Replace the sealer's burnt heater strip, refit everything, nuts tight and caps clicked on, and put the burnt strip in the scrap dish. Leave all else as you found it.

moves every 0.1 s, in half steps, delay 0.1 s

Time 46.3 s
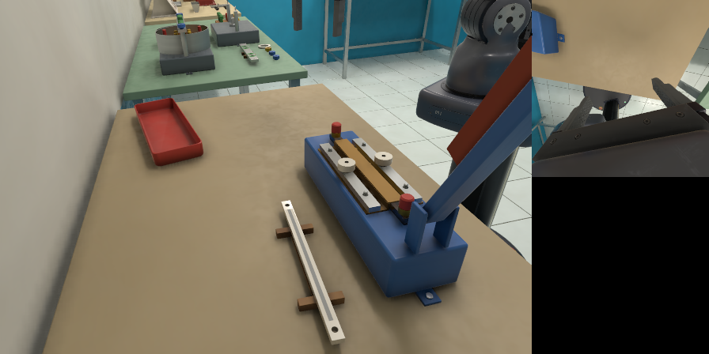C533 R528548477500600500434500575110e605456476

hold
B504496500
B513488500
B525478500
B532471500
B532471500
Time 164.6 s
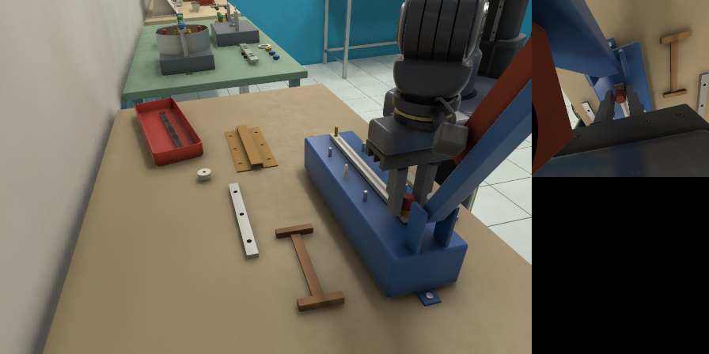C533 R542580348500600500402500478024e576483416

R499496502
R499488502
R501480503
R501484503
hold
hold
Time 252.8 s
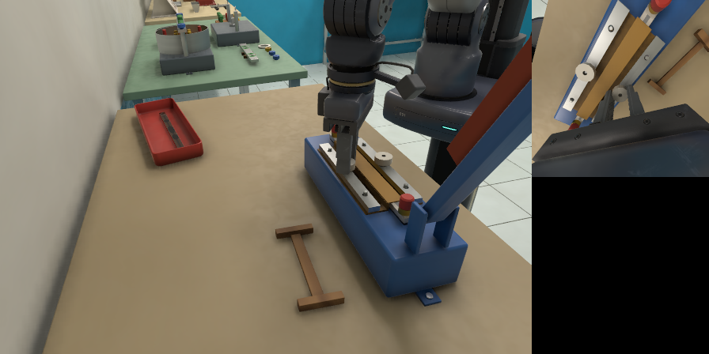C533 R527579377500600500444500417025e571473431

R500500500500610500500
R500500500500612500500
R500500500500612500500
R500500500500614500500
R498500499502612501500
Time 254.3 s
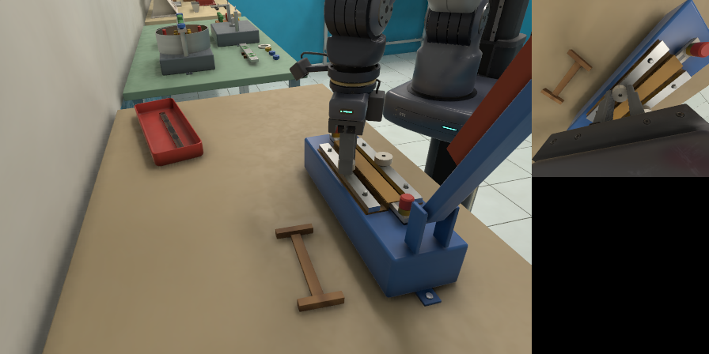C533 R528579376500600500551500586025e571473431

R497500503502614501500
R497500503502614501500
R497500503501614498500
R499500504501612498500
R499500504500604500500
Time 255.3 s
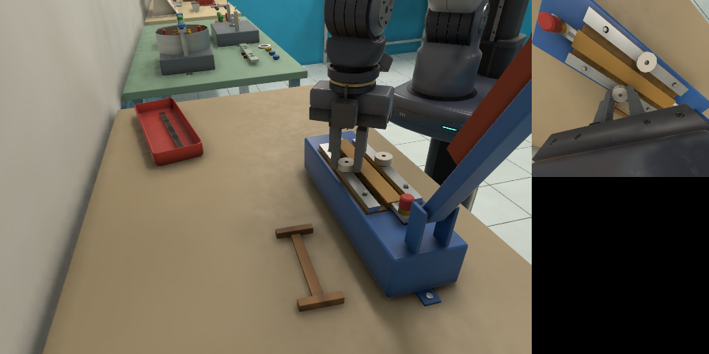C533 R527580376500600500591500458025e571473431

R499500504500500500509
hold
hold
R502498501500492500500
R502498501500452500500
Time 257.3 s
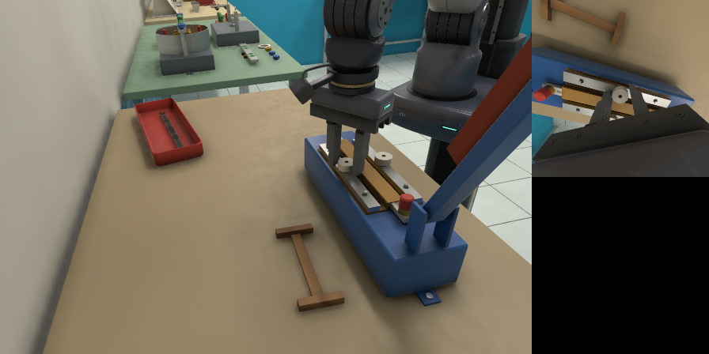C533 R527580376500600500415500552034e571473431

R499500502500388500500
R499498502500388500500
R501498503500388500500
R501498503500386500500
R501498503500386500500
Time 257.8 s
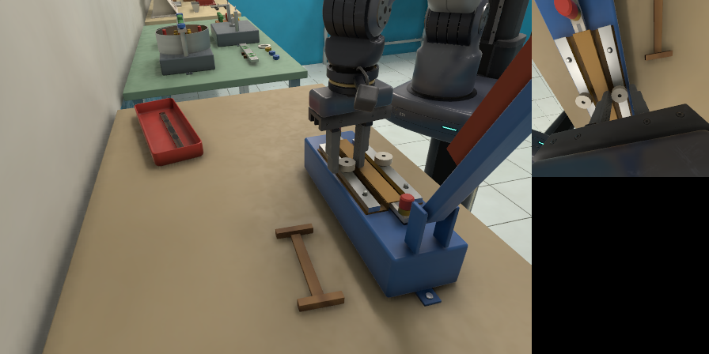C533 R527580377500600500419500441034e571473431

R500498500498394499500
R499500502498436499500
R499500502500478500500
hold
hold
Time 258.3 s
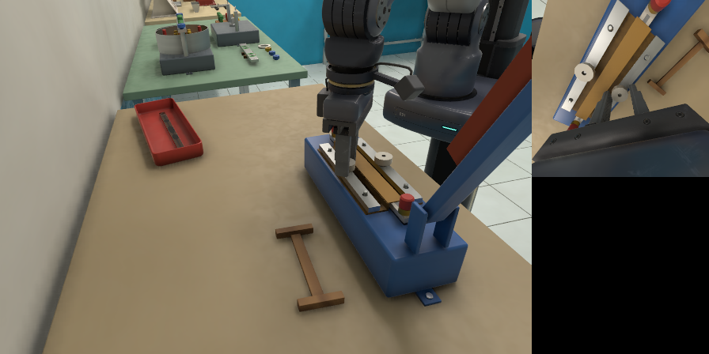C533 R527580376500600500458500409034e571473431

R501498503500500500466
hold
hold
hold
R500498500499508502500
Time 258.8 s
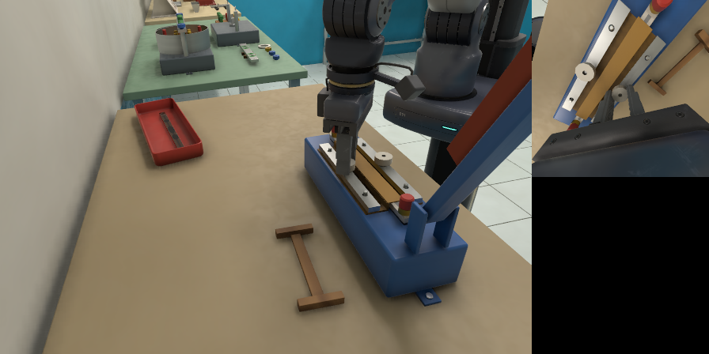C533 R527580377500600501458501409025e571473431

R500498500499546502500
R500498500500588500500
R500498500500608500500
R500498500499610502500
R500498500499610502500
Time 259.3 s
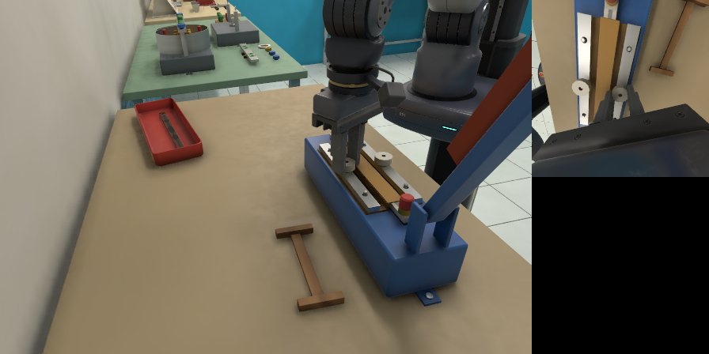C533 R527580377500600500412500453025e571473431

R500498500500612500500
R498498499500612500500
R498498499500612500500
R498498499502610501500
R498498499502610501500
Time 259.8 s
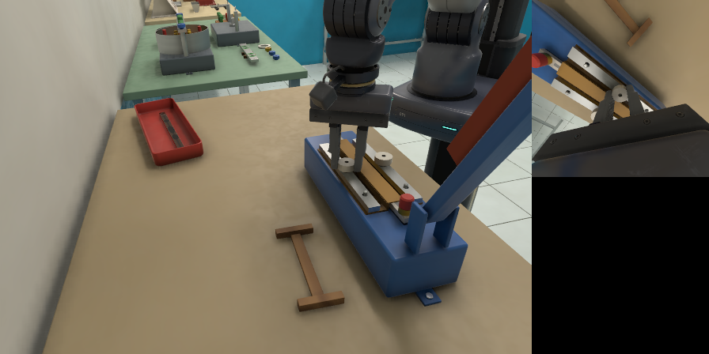C533 R528580377500600500415500553025e571473431

R498498499500610500500
R497498501499612502500
R497498501502612501500
R497498501502612501500
R497498501502612501500
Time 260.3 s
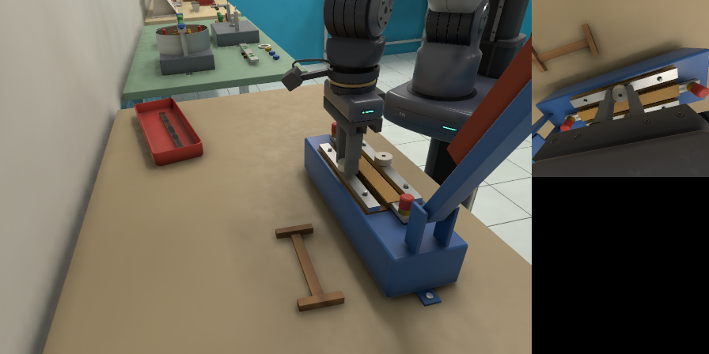C533 R528580376501600500502500600025e571473431

R497498501502612501500
R497498503502610501500
R497498503502610501500
R497498503502612501500
R497498503502612501500
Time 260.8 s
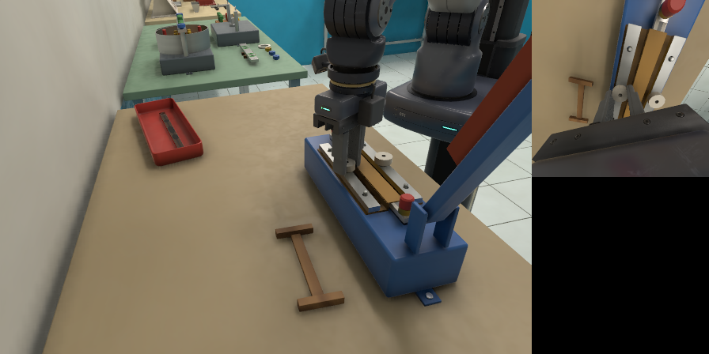C533 R528580376500600499587500549025e571473431

R497498503503610499500
R499498504501606498500
R499498504500568500500
R499498502500530500500
hold
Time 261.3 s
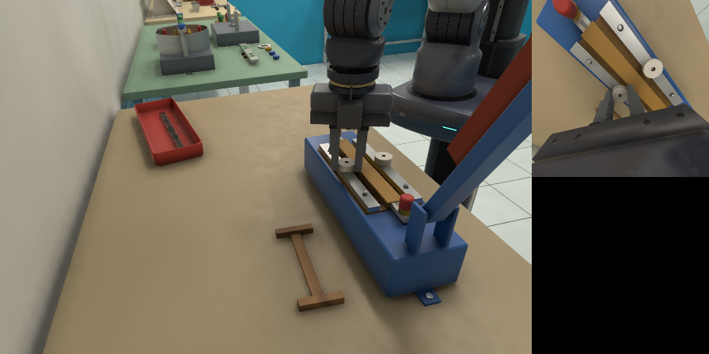C533 R527580376500600500596500473025e571473431

hold
R499498502500506500540
hold
hold
hold
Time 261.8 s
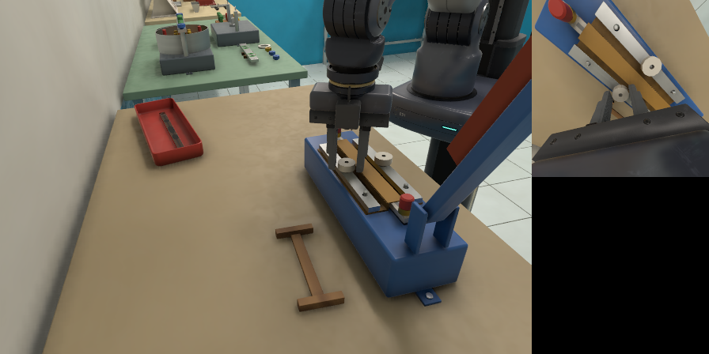C533 R527580376500600500596500471046e571473431

hold
hold
hold
hold
R499494502
R501470503
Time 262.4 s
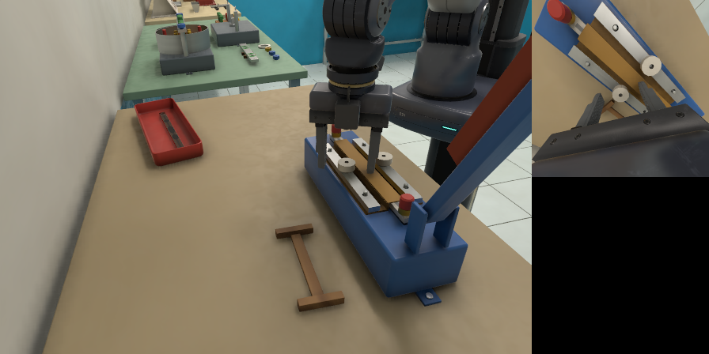C533 R527579376500600500595500470065e571473431

R502442505
R508422513
R517418523
R529424538
R537432550
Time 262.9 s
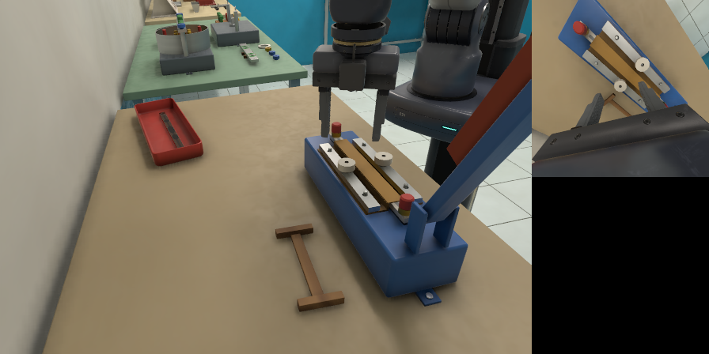C533 R531561381500600500595500470065e579465440

R543442558
R546452561
R542460555
R533468544
R519482524
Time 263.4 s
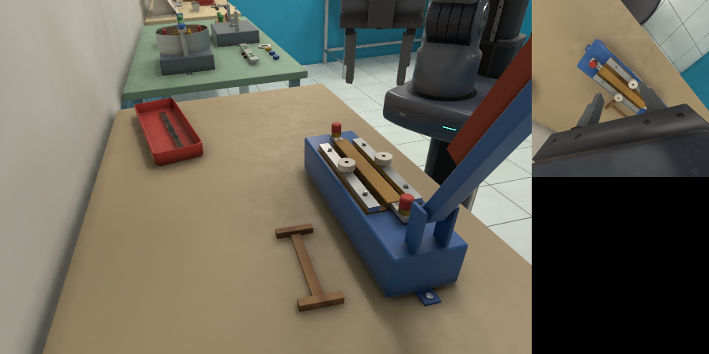C533 R541549394500600500595500470065e591456456

R506494508
hold
hold
hold
hold
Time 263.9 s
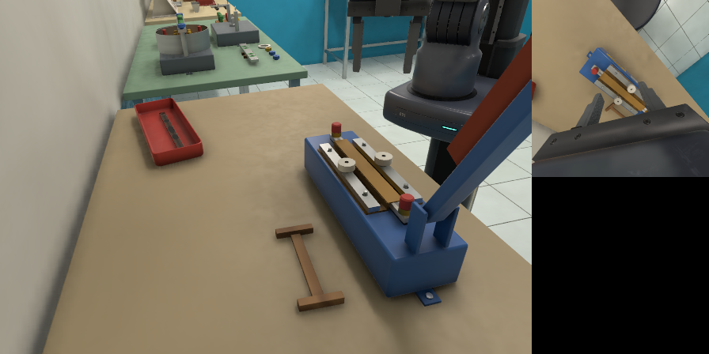C533 R543547396500600500595500470065e592456457

hold
hold
hold
hold
hold
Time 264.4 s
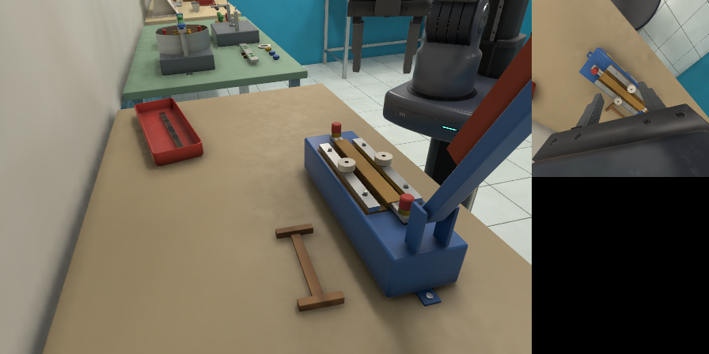C533 R543547396500600500595500470065e592456457

hold
hold
hold
hold
hold
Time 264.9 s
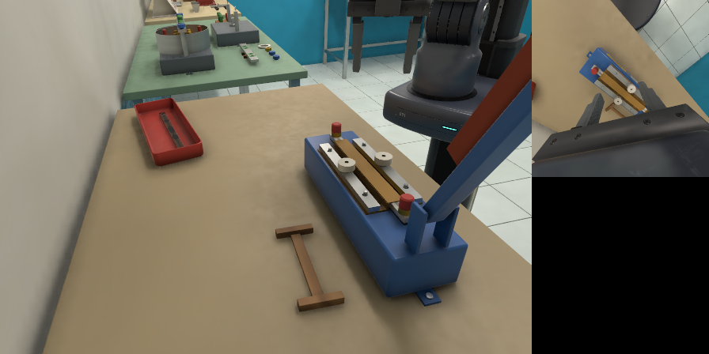C533 R543547396500600500595500470065e592456457

done
